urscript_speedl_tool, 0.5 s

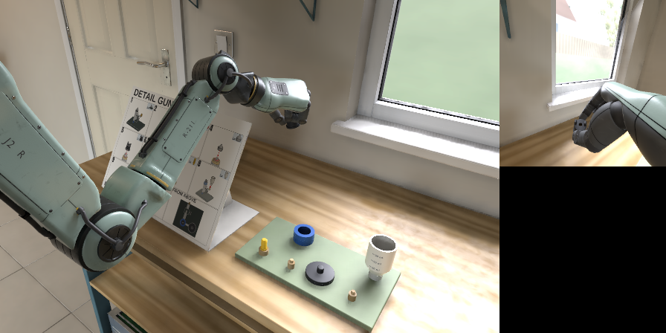R 107 318 819, 23 79 56, 96 -29 1, 12, tips 19 34 148, 21 76 150, 8 54 76, -13 51 68. Camera 565, 1 49 87, 100 -2 0

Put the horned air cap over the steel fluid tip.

speedl(in_tool([0.208, -0.105, 0.033, 0.38, 0.18, -0.48]), a=5)
rq_move(255)
set_thumb([0.000, 0.000, 0.000])
set_index([0.000, 0.000, 0.000])
set_middle([0.000, 0.000, 0.000])
set_ring([0.000, 0.000, 0.000])
